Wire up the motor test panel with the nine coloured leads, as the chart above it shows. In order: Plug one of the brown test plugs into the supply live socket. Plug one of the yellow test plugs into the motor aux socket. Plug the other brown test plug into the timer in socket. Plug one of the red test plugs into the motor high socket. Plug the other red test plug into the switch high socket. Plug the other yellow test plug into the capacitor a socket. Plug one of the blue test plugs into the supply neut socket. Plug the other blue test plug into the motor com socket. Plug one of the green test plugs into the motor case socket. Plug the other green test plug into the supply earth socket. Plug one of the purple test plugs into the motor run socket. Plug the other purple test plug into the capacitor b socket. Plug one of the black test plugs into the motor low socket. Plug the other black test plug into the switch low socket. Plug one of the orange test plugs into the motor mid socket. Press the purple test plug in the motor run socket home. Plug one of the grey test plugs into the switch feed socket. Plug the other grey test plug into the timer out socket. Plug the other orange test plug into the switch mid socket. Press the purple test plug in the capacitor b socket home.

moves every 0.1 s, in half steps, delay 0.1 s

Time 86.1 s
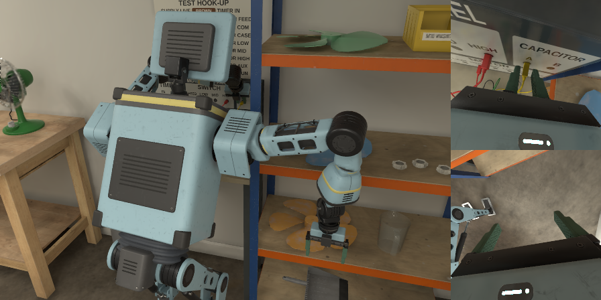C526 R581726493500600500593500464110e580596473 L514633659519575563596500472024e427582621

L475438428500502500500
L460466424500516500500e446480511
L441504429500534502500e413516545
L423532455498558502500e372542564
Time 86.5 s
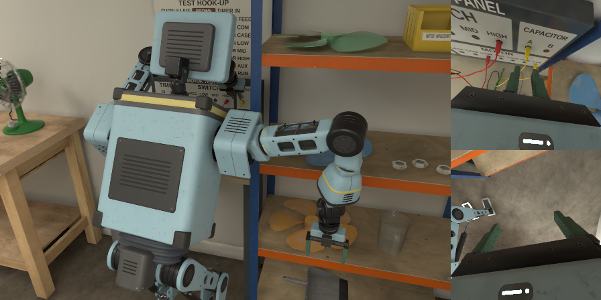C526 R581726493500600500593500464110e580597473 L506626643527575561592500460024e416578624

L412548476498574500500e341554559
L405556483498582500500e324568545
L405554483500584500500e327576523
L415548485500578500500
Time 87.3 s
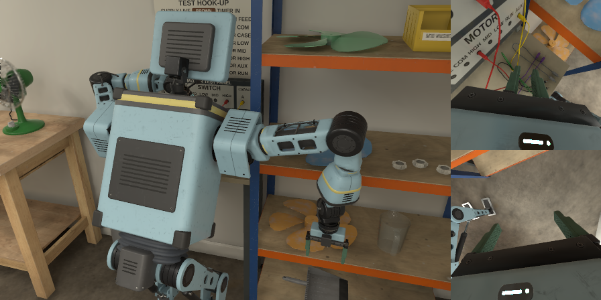C526 R581726493500600500593500464110e580597473 L471645636566575507510500400024e358606631

L437534489500558500500e448538479
L435538489500560500500e458542482
L431540489500562500500e468546486
L424542482500568500500e475542489
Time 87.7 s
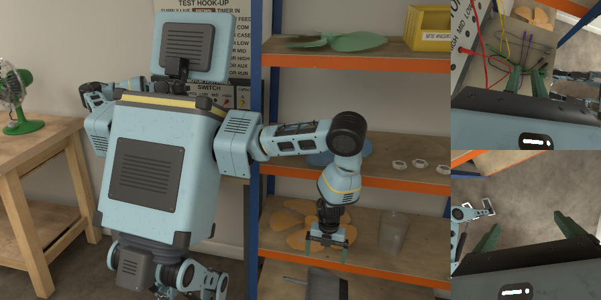C526 R581726493500600500593500464110e580596473 L457653634563575478467500406024e348615627

L413548470500574500500e481534489
L406550461500578500500e483526490
L405548455500578500500
L403550457500580502500
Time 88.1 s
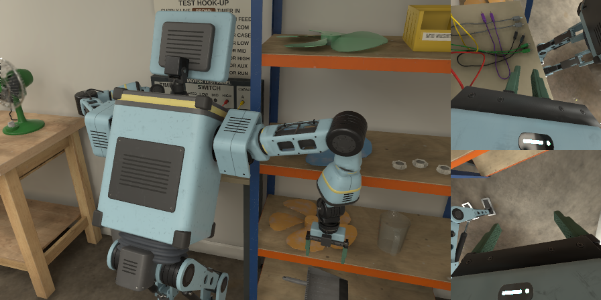C526 R581726493500600500593500464110e580596472 L437663626542574448422500438024e344622624

L402552465502584502500
L407552485502584500500e513514510
L415552515502582500500e528510520
L430546529502572502500
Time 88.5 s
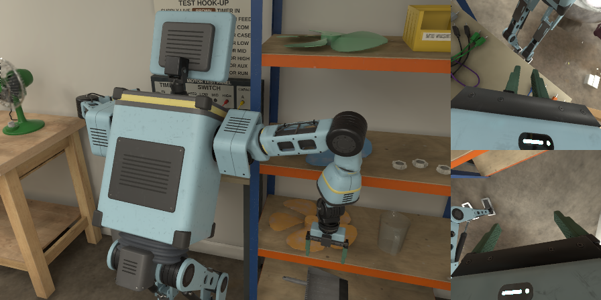C526 R581726493500600500593500464110e580597473 L417674623505575434400501493024e346625626

L450534524500554502500
L470520512502532502500
L487510504502516502500
L496504501502506502500
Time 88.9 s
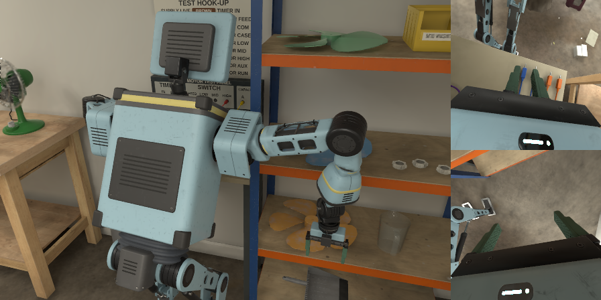C526 R581726493500600500593500464110e580596473 L410679626486574435402500521024e349627628

hold
hold
hold
L499520496
L499542494500502500500
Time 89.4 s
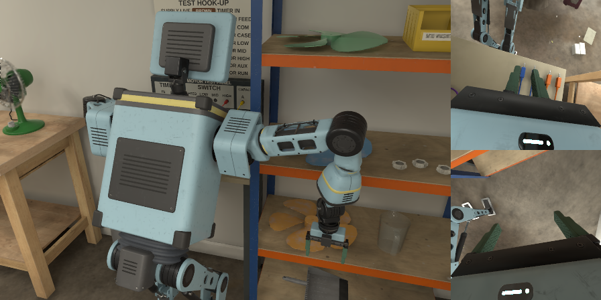C526 R581726493500600500593500464110e580596473 L410679626486575435402500521024e349628628

L497558492
L499560490500502500500e504518501
L499550492e508512503
L499534496
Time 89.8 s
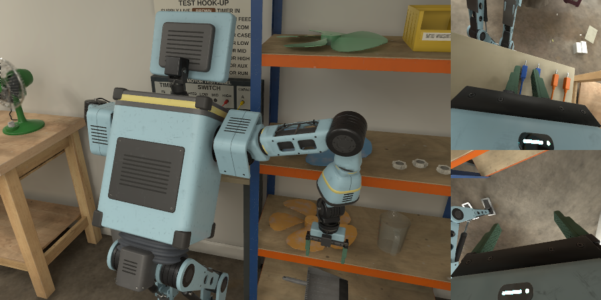C526 R581726493500600500593500464110e580596473 L409691624485574435403500523024e351632628

L498518498
hold
L500504500500500500500
L500504500500500500476
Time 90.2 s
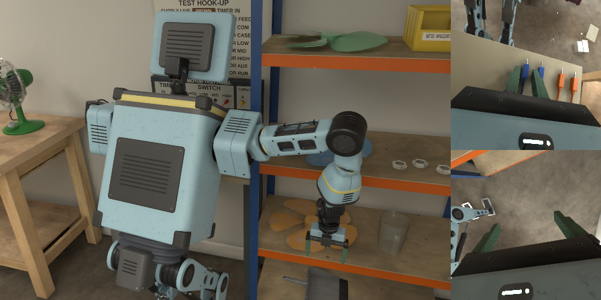C526 R581726493500600500593500464110e580596473 L409694624485574435403500523024e351632628

hold
hold
hold
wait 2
L494486487
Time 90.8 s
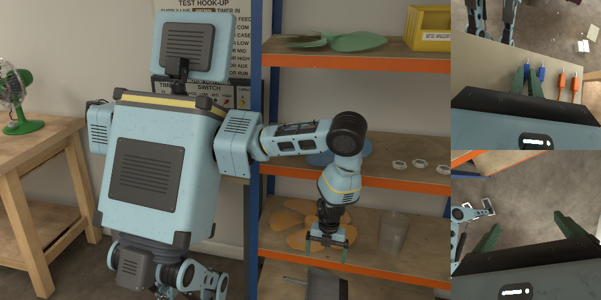C526 R581726493500600500593500464110e580597473 L410694624485575435403500523011e351632629

L489462474
L490428470500494500500
L493412475500482500500
L502430502498456500500
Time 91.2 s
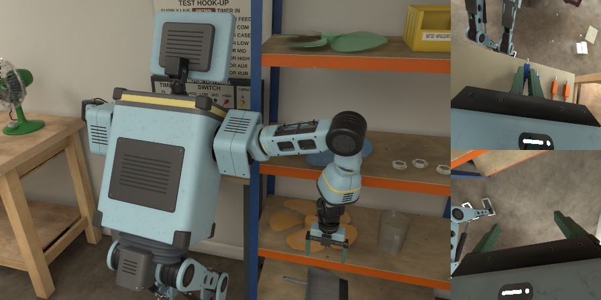C526 R581726493500600500593500464110e580596473 L408681618489575435401500517011e344628624

L508460533498428500500e454480464
L511480550498414500500
L513488552500412500500
L513492550500414500500
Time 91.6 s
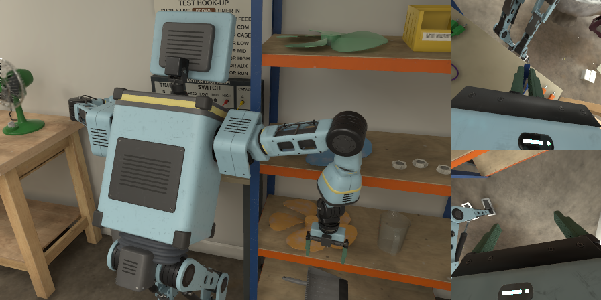C526 R581726493500600500593500464110e580596473 L410675627527574439409500459011e334626616

L513492552500414500500
L513492552500414500500
L511492552500414500500
L511492552500414500500
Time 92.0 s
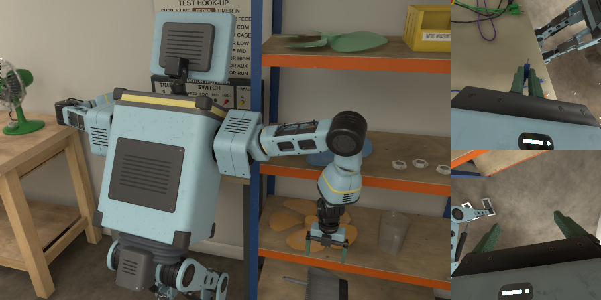C526 R581726493500600500593500464110e580596473 L413673637555574463445499417011e325625605

L513490552500414500500
L511490550502418500500
L510492546502424500500
L509494542500430500500
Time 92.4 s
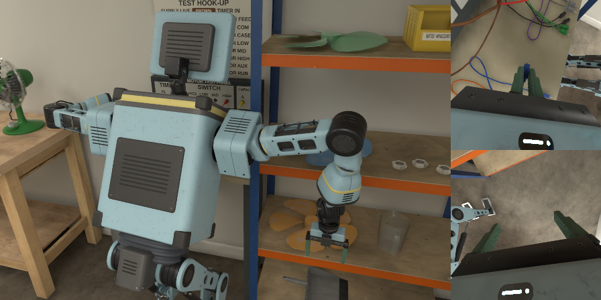C526 R581726493500600500593500464110e580596473 L415671648566575502504500400011e320624597

L509494538500436500500
L509494536500440500500
L509494536500442500500
L507494535500442500500
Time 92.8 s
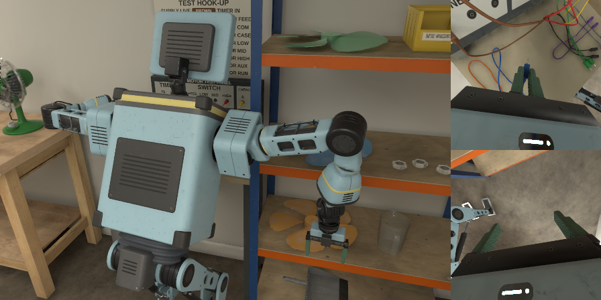C526 R581726493500600500593500464110e580596473 L417670656558575532549500413011e321625598

L505494535500440500500e521494539
L509494542500436500500e535496553
L511492550500430500500e547504569
L512500558500434500500
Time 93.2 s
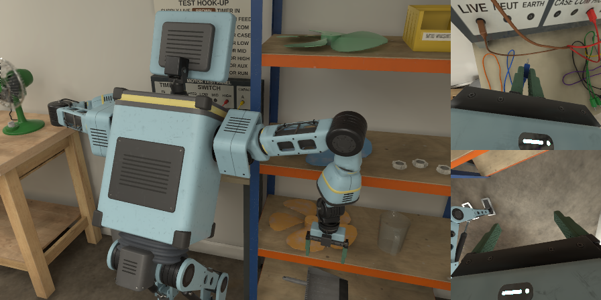C526 R581726493500600500593500464110e580597473 L419669666534575557586500449011e328625609

L518506573502450500500
L520512573500472500500
L515510556500488500500
L507506535
